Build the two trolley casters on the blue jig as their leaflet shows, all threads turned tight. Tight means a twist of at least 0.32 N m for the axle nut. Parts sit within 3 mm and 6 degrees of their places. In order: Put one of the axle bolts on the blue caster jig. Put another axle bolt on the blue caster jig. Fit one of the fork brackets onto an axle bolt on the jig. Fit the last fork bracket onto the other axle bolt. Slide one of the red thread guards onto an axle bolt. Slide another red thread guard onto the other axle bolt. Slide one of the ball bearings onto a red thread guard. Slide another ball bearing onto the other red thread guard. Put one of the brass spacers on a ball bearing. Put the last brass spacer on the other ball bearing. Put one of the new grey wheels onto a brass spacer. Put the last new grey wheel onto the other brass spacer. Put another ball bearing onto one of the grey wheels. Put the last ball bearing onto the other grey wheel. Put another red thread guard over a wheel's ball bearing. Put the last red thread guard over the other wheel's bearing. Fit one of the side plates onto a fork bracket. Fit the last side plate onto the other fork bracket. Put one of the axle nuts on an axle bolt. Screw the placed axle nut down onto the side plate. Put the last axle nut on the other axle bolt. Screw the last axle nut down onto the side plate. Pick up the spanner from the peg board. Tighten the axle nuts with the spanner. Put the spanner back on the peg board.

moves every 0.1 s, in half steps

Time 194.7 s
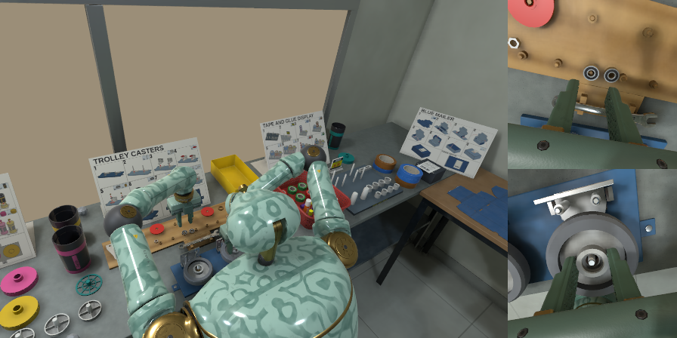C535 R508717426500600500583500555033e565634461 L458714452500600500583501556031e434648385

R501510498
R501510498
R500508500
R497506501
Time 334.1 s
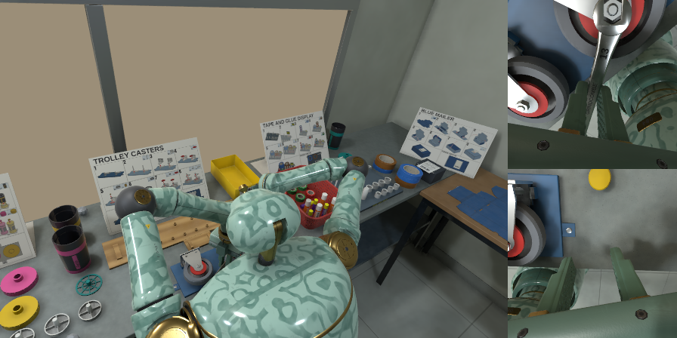C535 R534707442500600499566500575040e602640459 L499716409495599489589500455013e445630384

L482498507500530500500
L483498510499530502500
L485498511499528502500
L484500513500528500500
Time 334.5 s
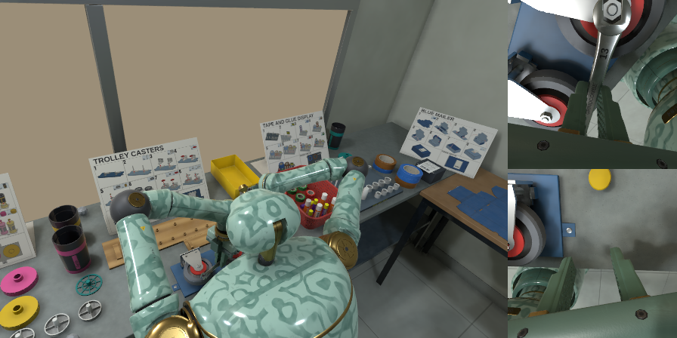C535 R533707442500600499566500575040e602640459 L495716411492599490577499436013e441633383

L486500513502528501500
L486498513501528503500
L492498509501518503500
hold
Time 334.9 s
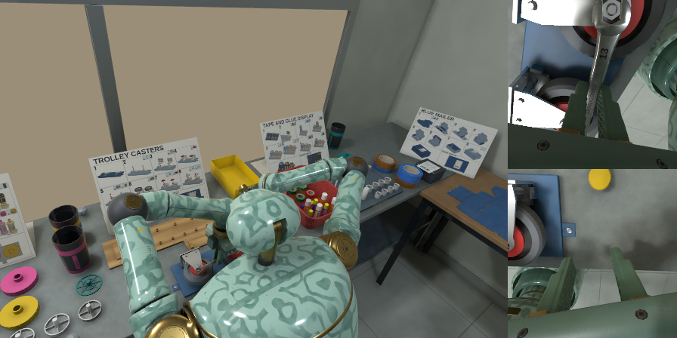C535 R533707442500600499566500575040e602640459 L493716413491599491566500425013e439636384

hold
hold
hold
L495498507502512501500
L491498511502522501500
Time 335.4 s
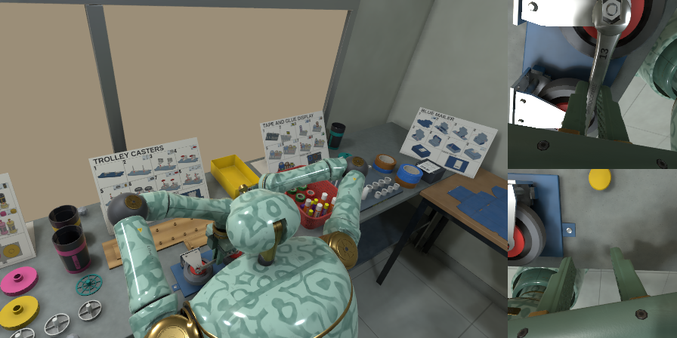C535 R533707442500600499566500575040e602640459 L493716414490599492563500423013e439636384

L487498514502528501500
L489498515502526501500
L493498510502518501500
hold
